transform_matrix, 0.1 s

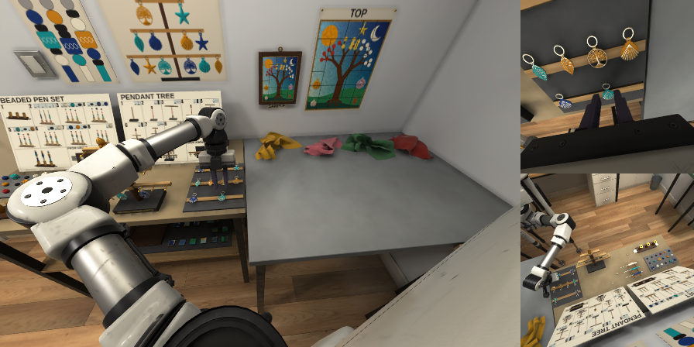R 696 -103 53, -26 11 -96, -36 -93 -1, 24. Base. Camera 246 -37 484, 68 -33 -66, -44 -90 0
matrix: 0.897 -0.358 -0.260 0.696 -0.342 -0.934 0.105 -0.103 -0.281 -0.005 -0.960 0.053; gripper: 0.024
base: 0.000 0.000 0.000

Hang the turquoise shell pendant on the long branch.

matrix: 0.886 -0.359 -0.294 0.697 -0.340 -0.933 0.115 -0.105 -0.315 -0.002 -0.949 0.051
